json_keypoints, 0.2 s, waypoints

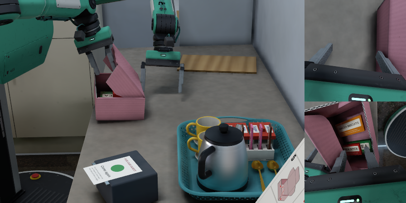R 457 -18 937, 26 12 -96, -88 -39 -28, 44. L 603 85 849, 10 -41 -91, -92 -37 7, 110. Base. Camera 1208 -1266 1460, -39 83 -41, 91 42 -3
{"right": {"points": [425.9, -32.3, 1052.2, 485.2, -5.8, 946.2, 428.7, -30.9, 928.0]}, "left": {"points": [590.5, 134.3, 957.9, 542.8, 60.7, 853.4, 662.6, 109.3, 844.8]}, "base": [0.0, 0.0, 0.000]}

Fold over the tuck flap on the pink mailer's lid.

{"right": {"points": [429.1, -30.7, 1050.3, 487.6, -3.8, 944.1, 431.8, -29.1, 926.1]}, "left": {"points": [588.9, 134.6, 958.1, 541.8, 59.4, 854.5, 660.6, 110.0, 844.7]}, "base": [0.2, 0.0, 0.001]}
